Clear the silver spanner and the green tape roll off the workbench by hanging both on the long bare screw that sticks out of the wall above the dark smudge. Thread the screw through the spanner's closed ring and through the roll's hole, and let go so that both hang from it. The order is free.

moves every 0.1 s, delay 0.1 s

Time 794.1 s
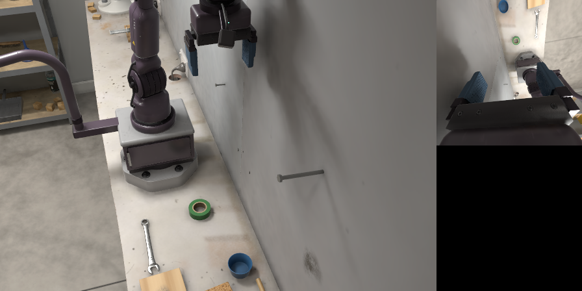C541 R502597415500600500404500472094e461572474

hold
R499503501500499500500
R497508501500498500500
R494517502500495500500
R490526504500492500500
R487535506500489500500
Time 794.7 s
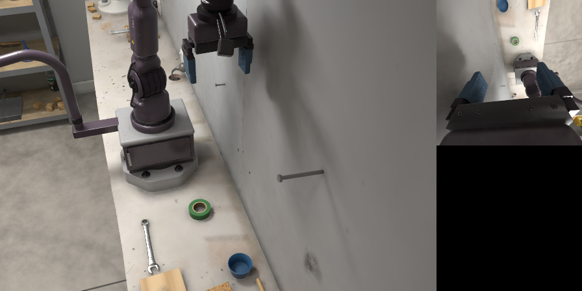C541 R501602416500600500406500467094e460572476

R486543507500487500500
R485547508500486500500
R486548508500486500500
R487548509500486500500
R488548509500485500500
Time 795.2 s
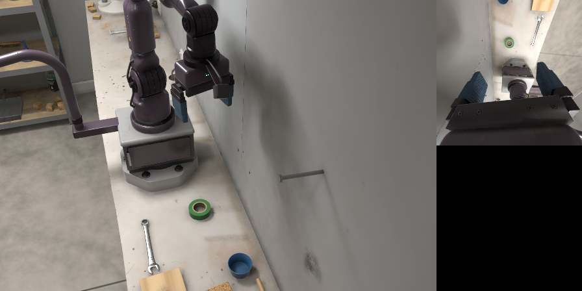C541 R492630421500600500418500442094e453571484

R489549509500485500500
R491549510500486500500
R493549511500486500500
R494549511500485500500
R495549512500485500500
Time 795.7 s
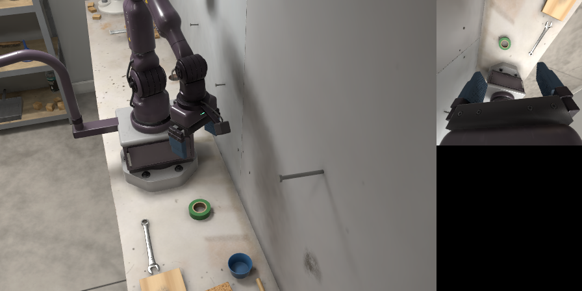C541 R488654426500600500436500424094e454571484

R496549512500485500500
R498549512500485500500
R500549513500485500500
R501549513500486500500
R502549513500486500500
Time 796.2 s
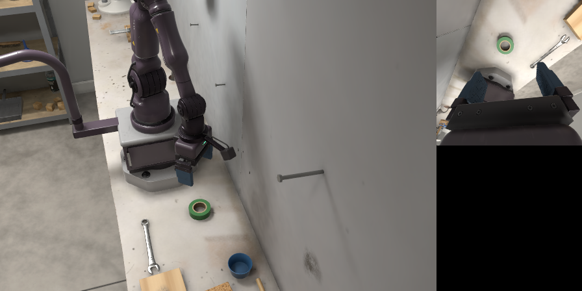C541 R486682432500600501460500408094e462572472

R503549512499485500500
R503548510499485500500
R502544508500487500500
R501538505500489500500
R501529502500491499500
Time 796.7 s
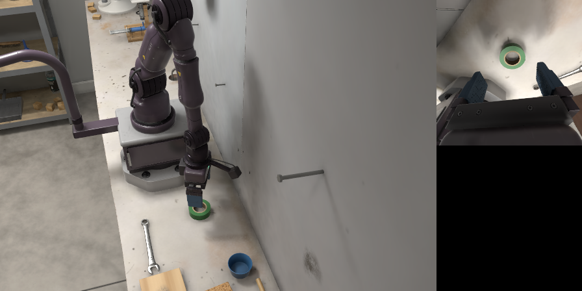C541 R487708438499600500485500401094e478584450

R501519501500494499500
R500510500500497500500
hold
hold
R500500500
hold
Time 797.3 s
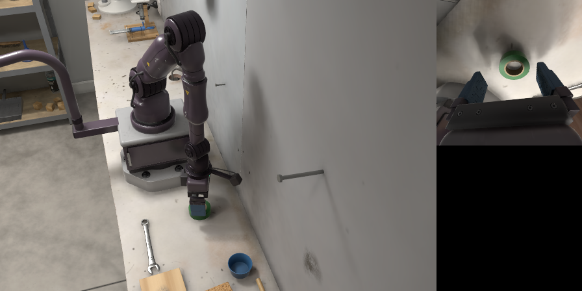C541 R488715438500600500493500400094e484592443

hold
R500501499500500500492
R499504497
R499509495500500500494
R499515494
R499518495
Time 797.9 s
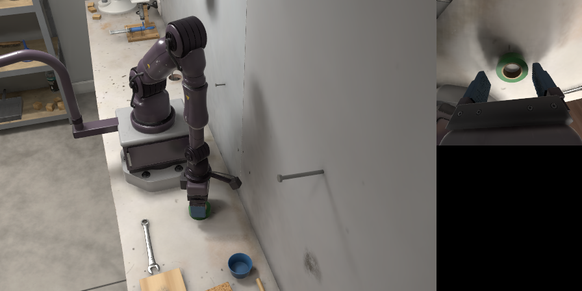C541 R488718437500600500493500400080e485594441

R499515497
R500510499
R500505500
hold
hold
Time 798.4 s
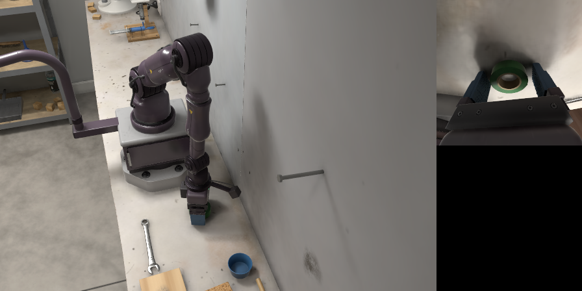C541 R487724436500600500493500400080e488600436

R500500500500500500460
R500500500500500500460
R500500500500500500460
R500500500500500500460
R500500500500500500490
R500500500500500500490
R500500500500500500490
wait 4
R500496501
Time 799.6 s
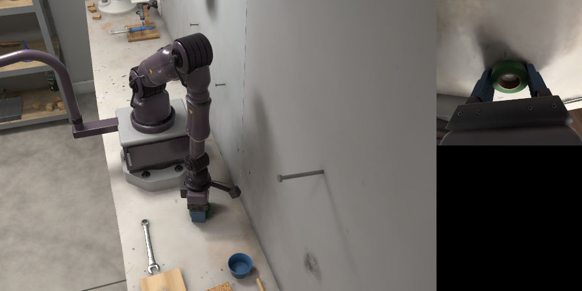C541 R487724436500600500493500400060e488600436

R500491501502501500500
R501484501505503499500
R500478501507505499500
R501471500510507498500
R502466497513508497500
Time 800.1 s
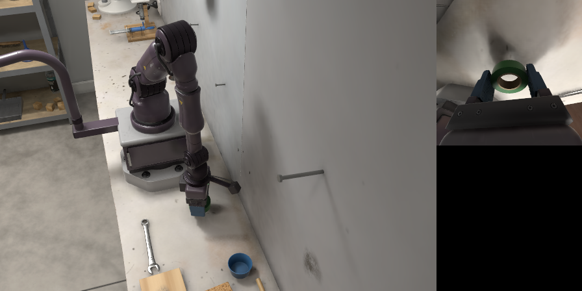C541 R487716436501600508488508401060e480594437

R503465491514509496500e457483506
R504466486514511495500
R506466479514512494500
R508467474513512494500
R509467472512512493500
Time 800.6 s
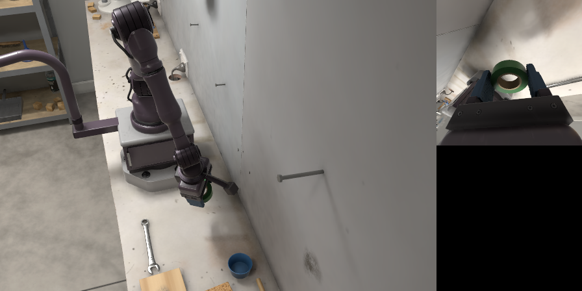C541 R490697429514594532471534411060e459586440

R509467470511513492500
R509466469511513492500
R509466469511514492500
R509466468510514491500
R510465468509514491500
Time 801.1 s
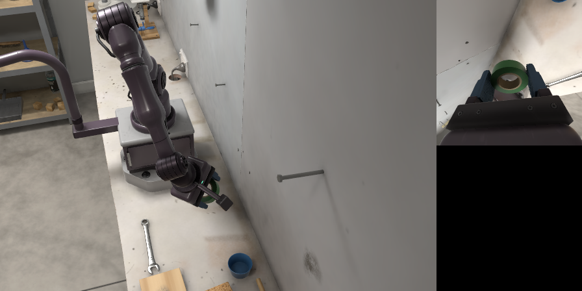C541 R494678413536582544457556429060e452586439

R510465468509514491500
R510465467509514490500
R509465466508514489500
R510465466508514489500
R510464466508514490500
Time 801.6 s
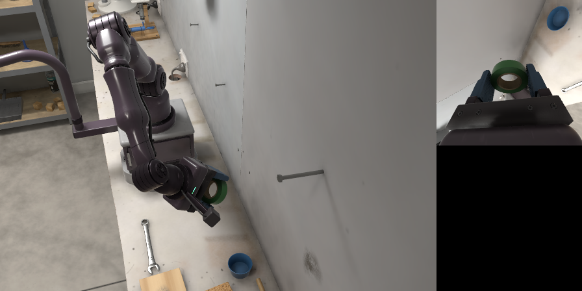C541 R500659395561566544454574451060e448589436

R509464466508513490500
R509464466507513489500
R509464467507514488500
R509464467507513488500
R508464466507513488500
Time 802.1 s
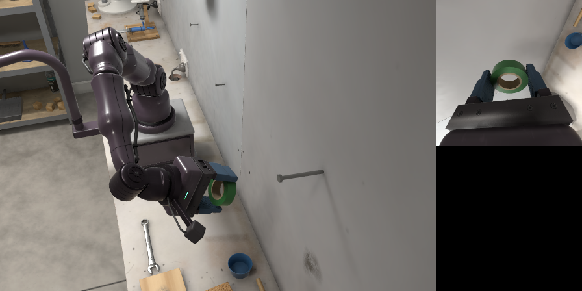C541 R505638377582546534461588474060e446595430

R508464466507513488500
R508464466507513488500
R509464466508512488500
R508464466508512487500
R507468469506511489500
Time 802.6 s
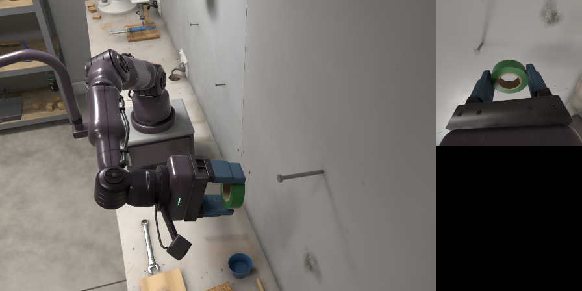C541 R509618358596522519478597495060e447603423

R506473474505509491500
R504481482504507493500
R502489489502504495500
R502495494501502498500
hold
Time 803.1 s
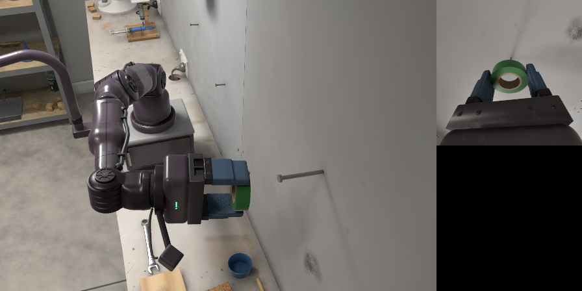C541 R511607348599508508491600505060e451612418

hold
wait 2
R505500503500498500500
R510500507500496500500
R517501511500495500500
R523502514500494500500
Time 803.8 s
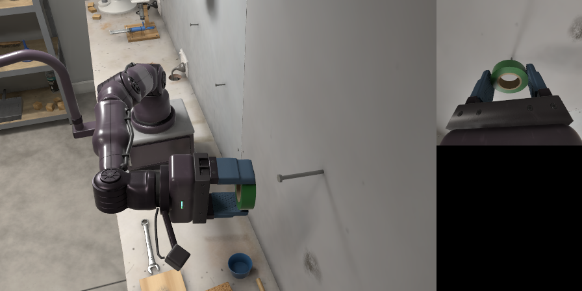C541 R513607349599508510491599505060e452613417

R524502512501494500500
R522502509501496500500
R521502507500497500500
R521502506500498500500
R519504505500498500500
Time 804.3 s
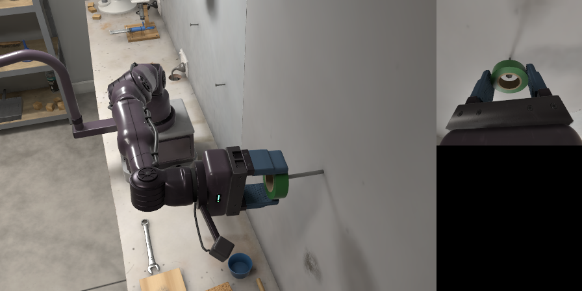C541 R527609355598508520490599505060e459613417

R517505505
R514506504
R512507504
R508507503
R505504502
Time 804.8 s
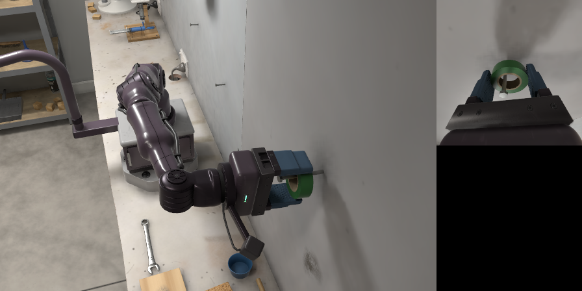C541 R534612357597508521490599505060e462613418

R502502501
hold
hold
hold
R500500500500500500519
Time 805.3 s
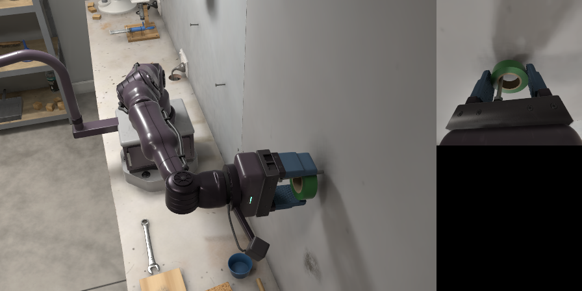C541 R536613358597508521490599504060e462612418

hold
hold
hold
hold
hold
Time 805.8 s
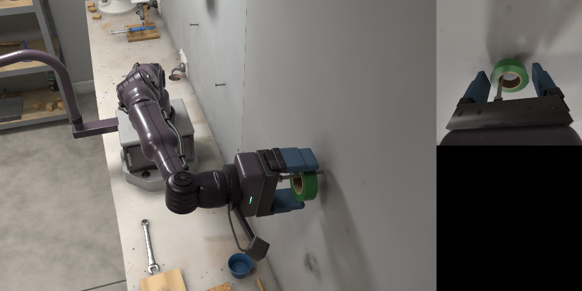C541 R536613358597508521490599504079e462612418

hold
hold
hold
hold
hold
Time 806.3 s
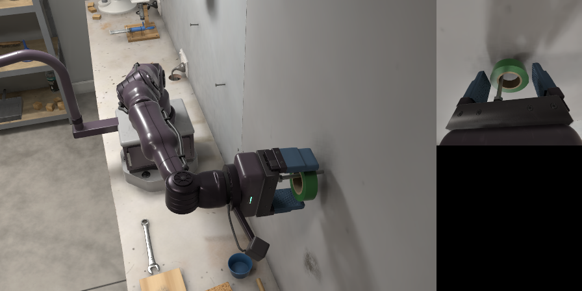C541 R536613358597508521490599504079e462612418

R496500499
R490499497
R479498494
R470498493500500500496
R462501494500500502500
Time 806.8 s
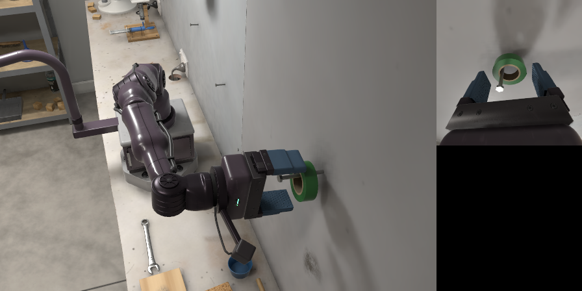C541 R529612356597508521490599504077e460613418

R460507497499499504495
R463518505498499508500
R467529514497499512495
R471536521496499515500
R474541525495498516495
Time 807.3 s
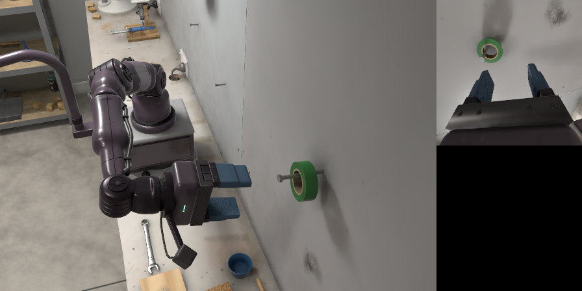C541 R509622359595523521477597501065e448607421

R474543527495498517500
R474543527495499518495
R474542527496499518500
R473542527496498517495
R473542527495498517500
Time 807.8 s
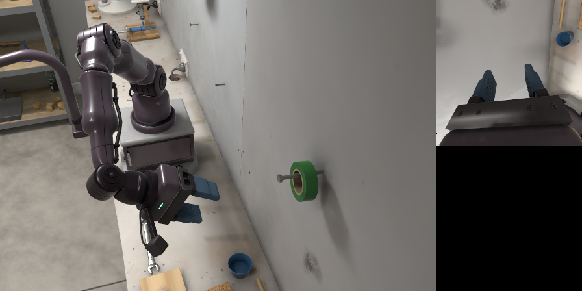C541 R495645373582553520447585492050e443593432

R474542527495498517495
R473542526496498518500
R473541526496498518500
R473541527495499517500
R473541527495499517500
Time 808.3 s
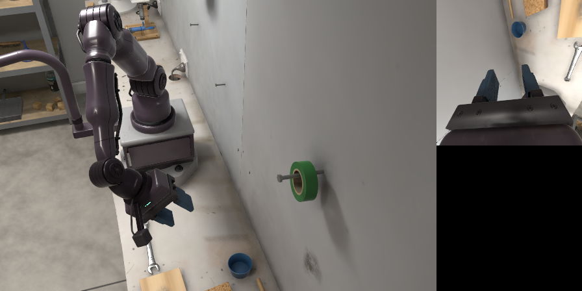C541 R480668388560578516424562483046e443586440

R473541526496499517500
R473540526496498517500
R472540526496498518500
R473540526495499518500
R475541524495499517500
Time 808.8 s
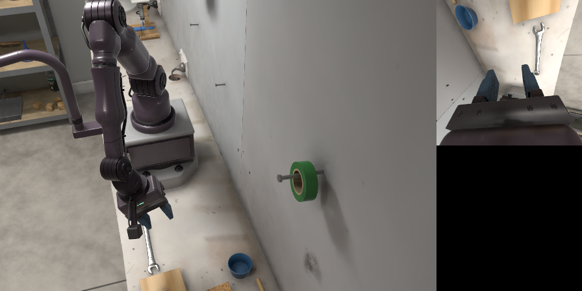C541 R465691402532594509409533476046e445584443

R477542520496499517500
R483541514496499516500
R489538508496499514500
R494529503497499510500
R498518501498500506500
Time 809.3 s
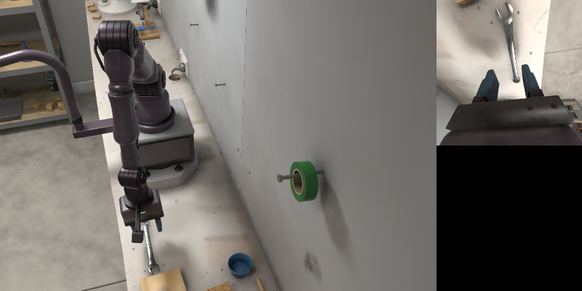C541 R455713410504600501404504473046e452591433

R500508500499500503500
R500503500
hold
hold
hold
R500502500500500500489
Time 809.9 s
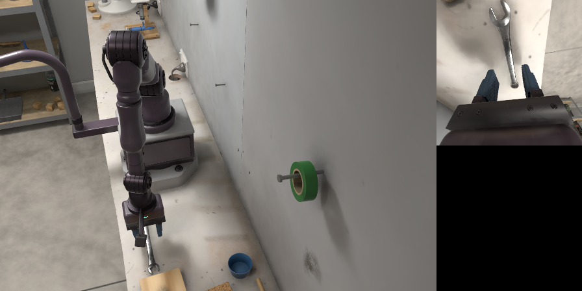C541 R455716410500600500404500472046e456595430

R499506500500500500486
R498512500
R497515500
R498515500
R500512500
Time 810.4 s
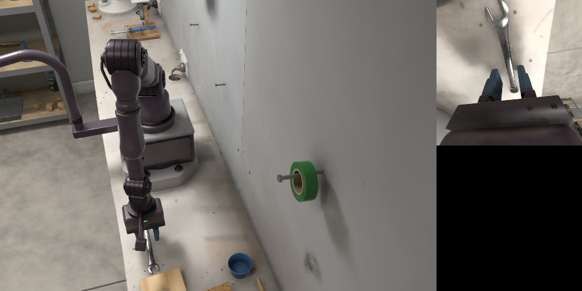C541 R454721410500600500404500472032e455599426

R500508500
R500504500
hold
hold
R500500500500500500468
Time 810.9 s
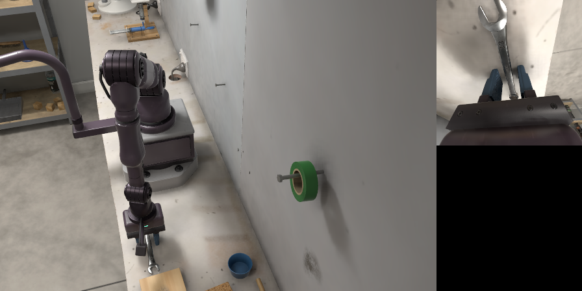C541 R454725410500600500404500472032e455602424

hold
hold
hold
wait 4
R500496501501501500500
R500491501
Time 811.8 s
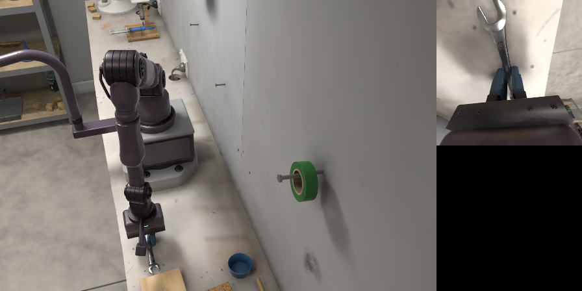C541 R454725410500600500404500472013e455602424

R501481500503503498500
R501473501507506496500
R503466499510509494500
R506463496511510493500
R511463490512511493500
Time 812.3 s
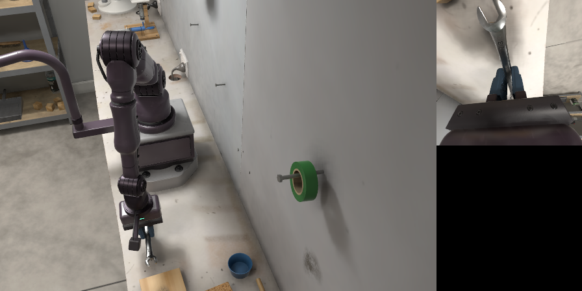C541 R455713411506599510402508482013e453594431

R515466485513512492500
R517468481513512492500
R519469479513512492500
R521469478513511492500
R521469478513511492500
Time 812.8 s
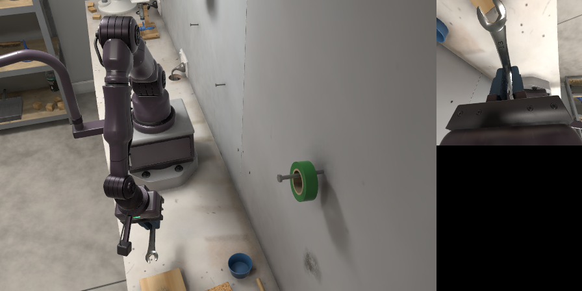C541 R463694402524593529403523507013e453590435

R520469478513512492500
R520469478513512492500
R521469478513512492500
R521469478513512492500
R520469477513511492500
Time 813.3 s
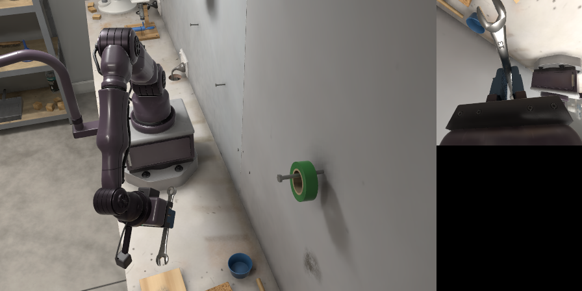C541 R474677390545578543412531535013e453594430

R520468477513511492500
R520468477513512492500
R520468477512512492500
R520468477512512492500
R520468476513512492500
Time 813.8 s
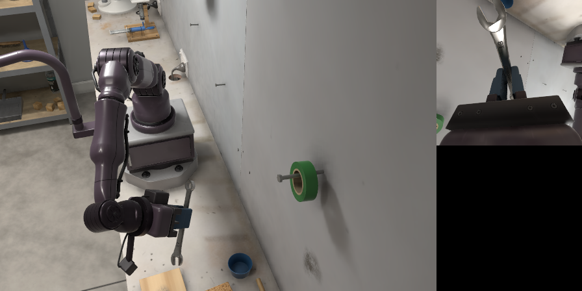C541 R485659378565559549426531560013e452602424

R520468476513512492500
R520468476513512493500
R520468477513512492500
R520469478513512492500
R520469479513513492500
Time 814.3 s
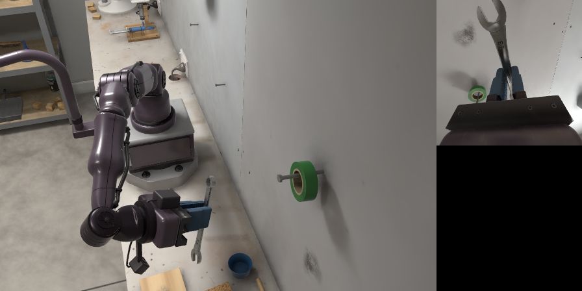C541 R496641365582537544446522581013e452612418

R521469480513513492500
R522472482512512492500
R524477484512512493500
R527485487511510494500
R527492492508508495500
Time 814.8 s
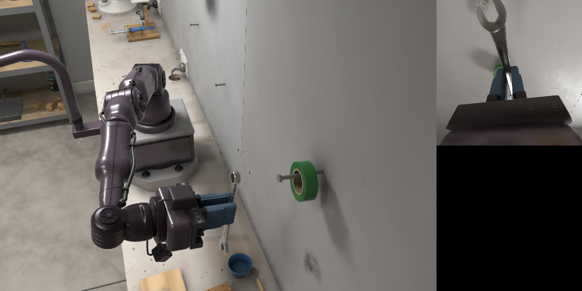C541 R508626355594515531468507594013e455618415

R522497497504505497500
R517499500502502499500
R512501501
R507501501
hold
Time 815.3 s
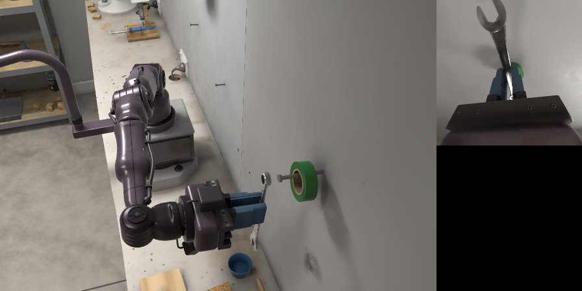C541 R519624353597508525475500597013e459618415

hold
hold
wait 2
R502500500
R504501500
R504501501
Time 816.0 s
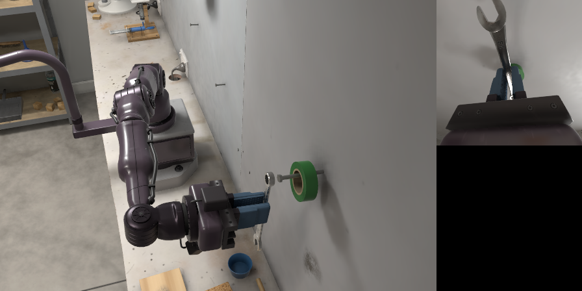C541 R520624353597509525475500597013e459618415

R504500501
R505500501
R507501502
R508500502
R508500502500501499500
